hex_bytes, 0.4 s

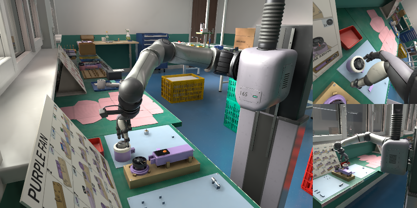R -105 364 643, 6 99 -14, -37 16 92, 73, tips 12 -2 104, 20 82 105, 5 84 106, -9 35 50. Base. Camera 448, 0 35 94, 100 -1 0

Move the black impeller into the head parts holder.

72F4458A06898088011FC8008008008008008007F37ED80080E7EC843800800800
